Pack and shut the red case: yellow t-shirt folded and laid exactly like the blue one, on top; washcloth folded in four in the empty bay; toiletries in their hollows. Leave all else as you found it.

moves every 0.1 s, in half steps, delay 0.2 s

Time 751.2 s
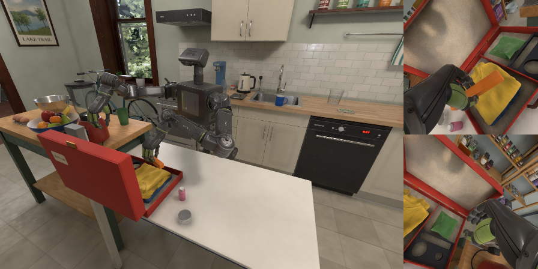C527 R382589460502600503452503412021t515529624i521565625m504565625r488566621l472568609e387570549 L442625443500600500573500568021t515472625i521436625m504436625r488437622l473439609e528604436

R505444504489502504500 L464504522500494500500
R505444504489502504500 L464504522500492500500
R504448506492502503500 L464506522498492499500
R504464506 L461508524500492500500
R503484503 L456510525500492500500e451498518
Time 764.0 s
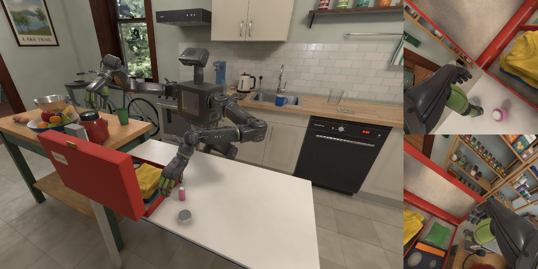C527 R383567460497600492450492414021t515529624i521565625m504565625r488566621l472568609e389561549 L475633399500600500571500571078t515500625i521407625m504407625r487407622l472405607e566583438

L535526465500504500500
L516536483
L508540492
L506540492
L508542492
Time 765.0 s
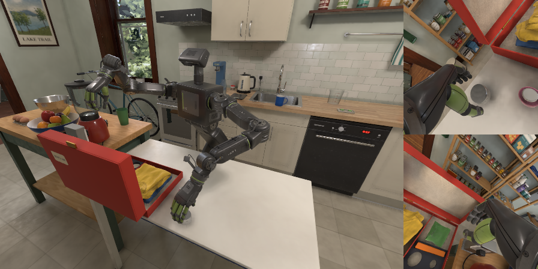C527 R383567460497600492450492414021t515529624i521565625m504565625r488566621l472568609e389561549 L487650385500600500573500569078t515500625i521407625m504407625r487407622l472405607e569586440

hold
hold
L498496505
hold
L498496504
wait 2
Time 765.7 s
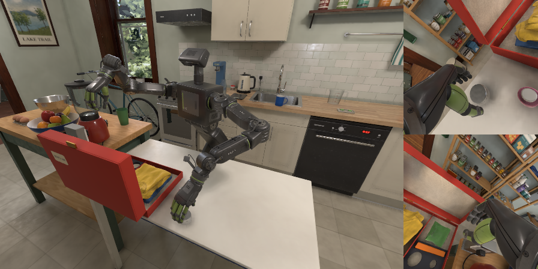C527 R383567460497600492450492414021t515529624i521565625m504565625r488566621l472568609e389561549 L487650385500600500573500569078t515500625i521407625m504407625r487407622l472405607e569586440

L498504504t500496500i500504500m500505500r500504500l501504502
L500512504
L500516504t500496500l500503501
L500516504i500502500m500501500
L500516504t500492500i499505500m500502500
L500516504t500498500i500502500m500501500
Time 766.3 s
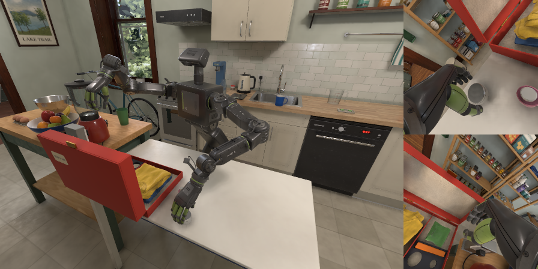C527 R383567460497600492450492414021t515529624i521565625m504565625r488566621l472568609e389561549 L487653385500600500573500569070t515496625i521411625m504411625r487410622l473409609e569586439

L498514504t500501500i500499500
L498512504m500499500
L500508504
hold
hold
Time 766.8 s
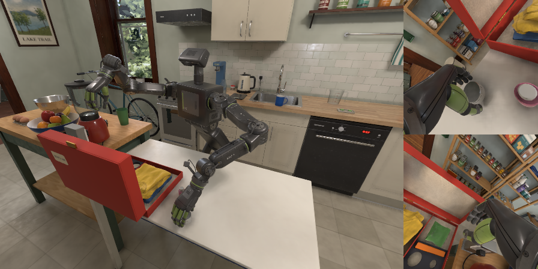C527 R383567460497600492450492414021t515529624i521565625m504565625r488566621l472568609e389561549 L487658386500600500573500569067t515494625i521412625m504412625r487410622l472409609e568588439

hold
Lt500496500i500505500m500505500r500504500l500507501
hold
Li500505500m500505500r500504500l500506500
Lt500496500i500505500m500505500r500505500l500504500
Li500505500m500505500r500505500l500504500
Lt500496500i500505500m500505500r500505500l500505500
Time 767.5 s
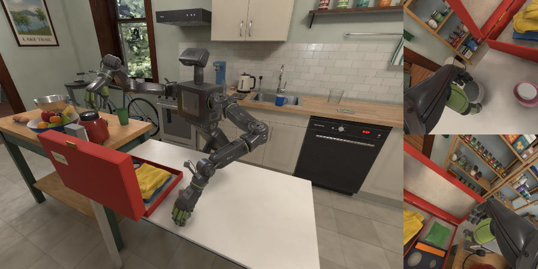C527 R383567460497600492450492414021t515529624i521565625m504565625r488566621l472568609e389561549 L487658386500600500573500569060t515491625i521417625m504416625r487414622l472417609e568588439

Lt500496500i500505500m500505500r500505500
Lt500501500i500505500m500505500r500505500l500504500
Lt500498500i500501500m500501500r500507500l500503500
Lt500491499i500502499m500501499
Lt500484498i500504499m500501499
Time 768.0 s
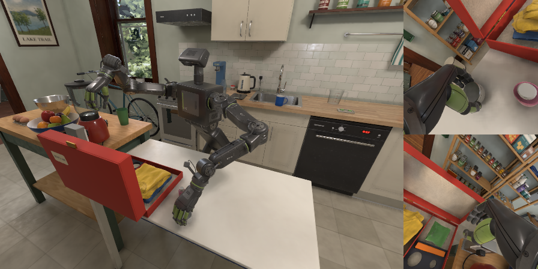C527 R383567460497600492450492414021t515529624i521565625m504565625r488566621l472568609e389561549 L487658386500600500573500569051t515489625i521423625m504423626r487422622l472423609e568588439

Lt500484498i500506499m500503499
Li499509499m500507499r500502500l500502500
Li499510499
Lt501486498l500502500
hold
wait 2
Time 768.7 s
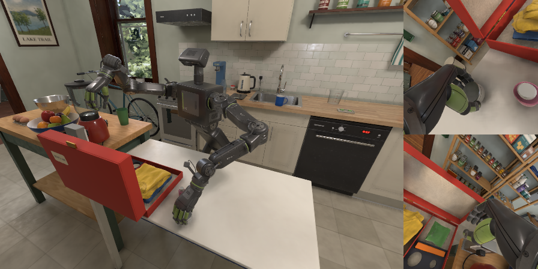C527 R383567460497600492450492414021t515529624i521565625m504565625r488566621l472568609e389561549 L487658386500600500573500569049t515486624i521423625m504423626r487429622l472427609e568588439

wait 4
L499492502
L499486502
L501484503
L501484503
L498484504
L498484504
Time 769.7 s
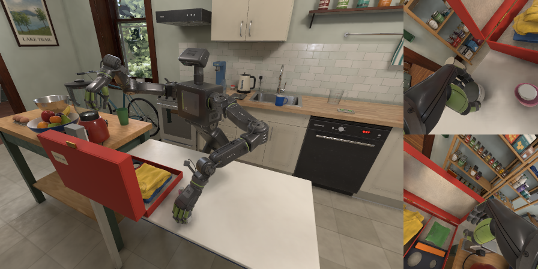C527 R383567460497600492450492414021t515529624i521565625m504565625r488566621l472568609e389561549 L487656385500600500573500569049t515486624i521423625m504423626r487429622l472427609e568587439

L500478504
L501470503
L499468502
L499470502
L501480503
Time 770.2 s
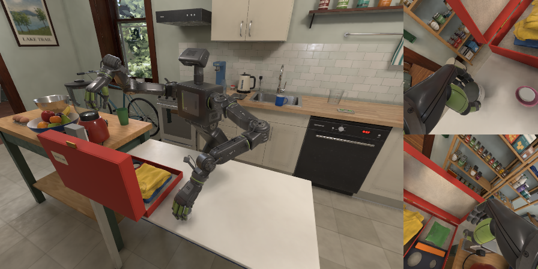C527 R383567460497600492450492414021t515529624i521565625m504565625r488566621l472568609e389561549 L487651386500600500573500569049t515486624i521423625m504423626r487429622l472427609e569586440

hold
hold
hold
L498480510500502500500
L495464515
L496458518500502500500
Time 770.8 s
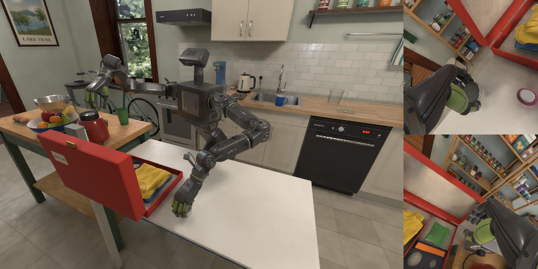C527 R383567460497600492450492414021t515529624i521565625m504565625r488566621l472568609e389561549 L487648386500600500573500568049t515486624i521423625m504423626r487429622l472427609e570585440

L496460518500504500500
L495458515
L494462519500502500500
L482470527500504500500
L469478537500506500500
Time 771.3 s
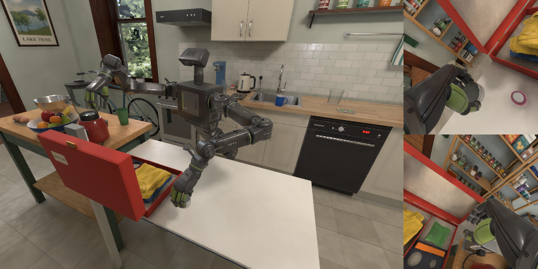C527 R383567460497600492450492414021t515529624i521565625m504565625r488566621l472568609e389561549 L486637390500600500575500567049t515486624i521423625m504423626r487429622l472427609e572583440

L463484540500506500500e482494490
L461486540500506500500
L461486540500506500500
L463486540500506500500
L463484540500506500500
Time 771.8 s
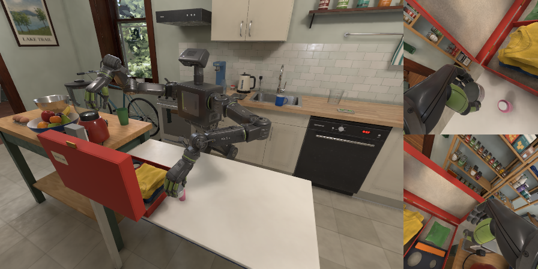C527 R383567460497600492450492414021t515529624i521565625m504565625r488566621l472568609e389561549 L477633399500600500578500563049t515486624i521423625m504423626r487429622l472427609e569582439

L460486541500506500500
L458492547500508500500
L453498554500510500500
L451500557500508500500
L451500557500508500500
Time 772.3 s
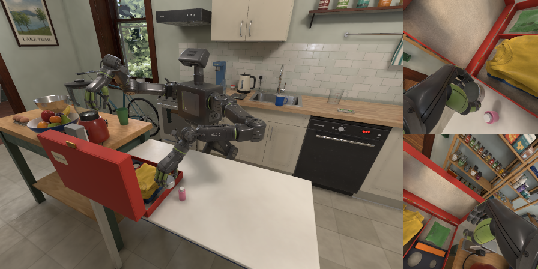C527 R383567460497600492450492414021t515529624i521565625m504565625r488566621l472568609e389561549 L466631410500600500582500557049t515486624i521423625m504423626r487429622l472427609e563582436

L449498556500510500500
L449498556500510500500
L449500556499510502500
L451500557499508502500
L451500557500508500500e446502494
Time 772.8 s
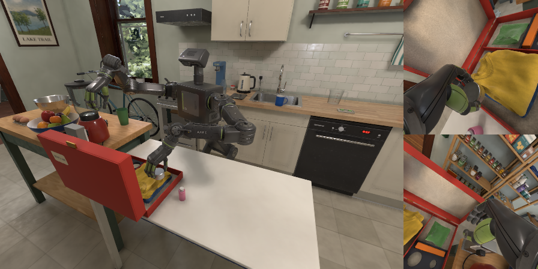C527 R383567460497600492450492414021t515529624i521565625m504565625r488566621l472568609e389561549 L452631424500600500587500550049t515486624i521423625m504423626r487429622l472427609e551585433

L451498557500510500500
L449498556500510500500
L451502557500510500500
L452500555500510500500
L452500555500508500500
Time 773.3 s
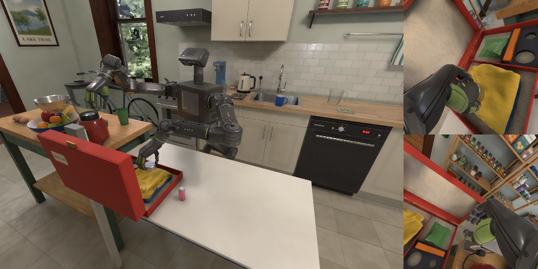C527 R383567460497600492450492414021t515529624i521565625m504565625r488566621l472568609e389561549 L439632439500600500591500542049t515486624i521423625m504423626r487429622l472427609e537587432

L451500557499508502500
L451500557499510502500e441504509
L451498557500510500500e438500512
L452498555500508500500e439502515
L459506548500508500500e447508516
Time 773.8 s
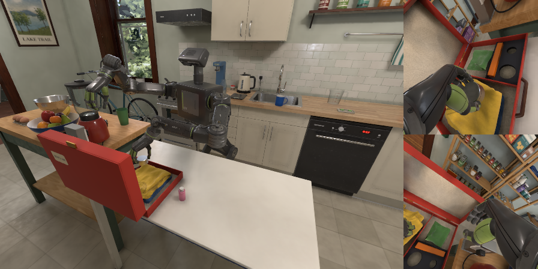C527 R383567460497600492450492414021t515529624i521565625m504565625r488566621l472568609e389561549 L426633452500600500594500535049t515486624i521423625m504423626r487429622l472427609e521589433

L465512541500506500500e457506514
L468516538502506501500
L469514537501506503500
L469514537499506502500
L469514537500506500500
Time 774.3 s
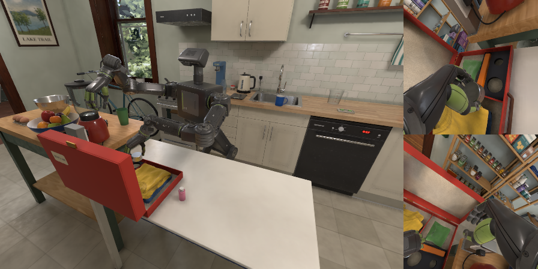C527 R383567460497600492450492414021t515529624i521565625m504565625r488566621l472568609e389561549 L414636465500600500596500528049t515486624i521423625m504423626r487429622l472427609e507590437

L468514538500506500500
L471516536
L483518523499502502500
L497518507
L502520501
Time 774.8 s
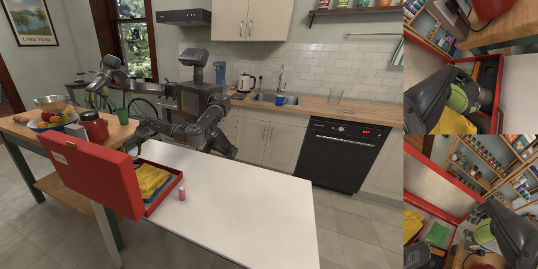C527 R383567460497600492450492414021t515529624i521565625m504565625r488566621l472568609e389561549 L405641474500600500597500524049t515486624i521423625m504423626r487429622l472427609e497594443

L503520499
L504520502
L504520502
L502518501
L502516501
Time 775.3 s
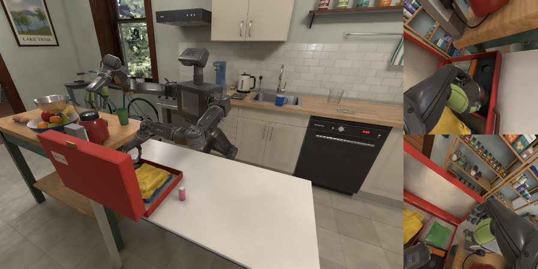C527 R383567460497600492450492414021t515529624i521565625m504565625r488566621l472568609e389561549 L405647474500600500597500523049t515486624i521423625m504423626r487429622l472427609e497597444

L502510501
hold
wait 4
L503498499
hold
hold
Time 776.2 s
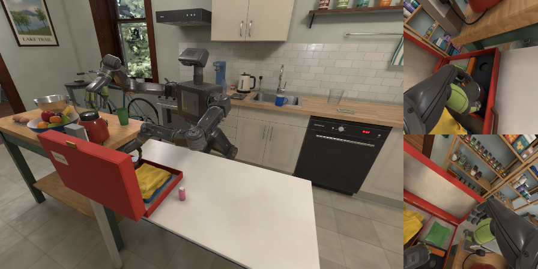C527 R383567460497600492450492414021t515529624i521565625m504565625r488566621l472568609e389561549 L405650474500600500597500523049t515486624i521423625m504423626r487429622l472427609e498599444

Lt499485499m501507498
hold
hold
L502500501
L502502501t501484498
L502504501
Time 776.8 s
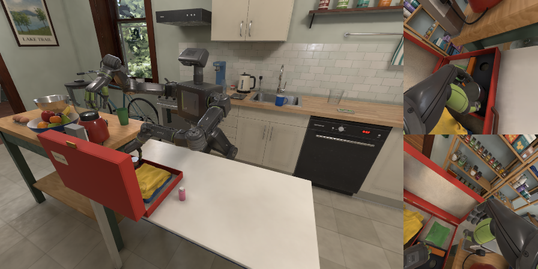C527 R383567460497600492450492414021t515529624i521565625m504565625r488566621l472568609e389561549 L405650474500600500597500523049t514487625i521424625m504423625r487429622l472427609e498599444

L502504501
L502504501
L502504501e498494499
L502504501e498494499
L502502501e497498501
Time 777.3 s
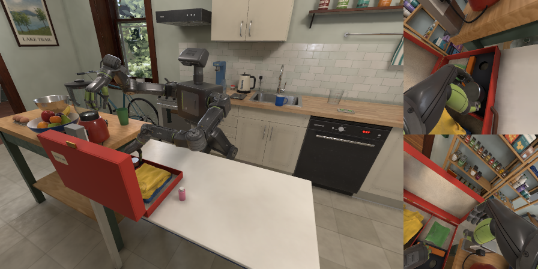C527 R383567460497600492450492414021t515529624i521565625m504565625r488566621l472568609e389561549 L405652474500600500597500523049t514487625i521424625m504423625r487429622l472427609e498600444

L504504502t502484498e499504502
L502504501e499504502
L502504501e499504502
L502504501e499504502
Le499504502
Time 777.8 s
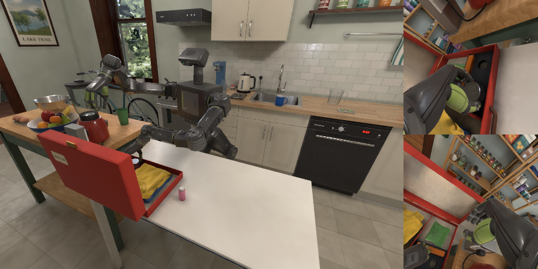C527 R383567460497600492450492414021t515529624i521565625m504565625r488566621l472568609e389561549 L405654474500600500597500523049t515487625i521424625m504423625r487429622l472427609e498600444

hold
hold
L502500501
hold
L501500503
L503502503
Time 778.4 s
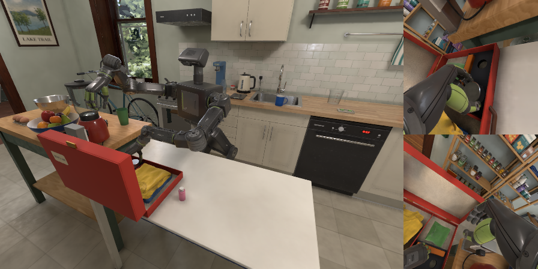C527 R383567460497600492450492414021t515529624i521565625m504565625r488566621l472568609e389561549 L405655474500600500597500523049t515487625i521424625m504423625r487429622l472427609e498601445

L504502502
L502502501
hold
L502498501
hold
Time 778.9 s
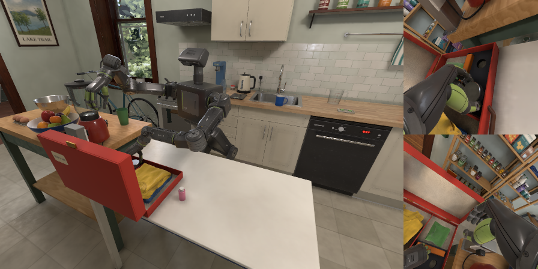C527 R383567460497600492450492414021t515529624i521565625m504565625r488566621l472568609e389561549 L405656474500600500597500523049t515487625i521424625m504423625r487430622l472427609e498601445

hold
Lt501488499i499506499m500504499
Lt500496500i500502500m500502500
Lt500501500i500499500m500499500r500499500l500499500
Lt500503500i500497500m500497500r500496500l500496500
Lt500505500i500495500m500495500r500494500l500494500
Li500494500m500495500r500487500l500488500
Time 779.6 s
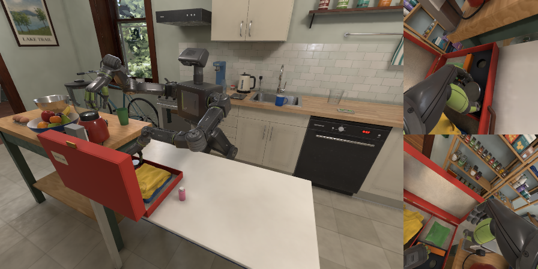C527 R383567460497600492450492414021t515529624i521565625m504565625r488566621l472568609e389561549 L405656474500600500597500523051t515488625i521423625m504422626r487429622l472427609e498601445

Lt500501500i500496500r500484500
Lt500498500
Lr499485499
L500498496r498486499
L500496496r498487500
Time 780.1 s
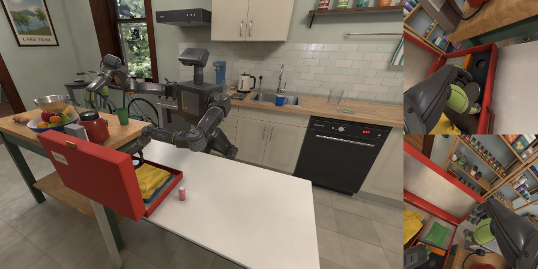C527 R383567460497600492450492414021t515529624i521565625m504565625r488566621l472568609e389561549 L406655474499600500597501523060t515492625i521416625m504417625r489421621l472414609e498601445

L499494493r497488500
L499492493
L499490493r496489500
L499488493
hold
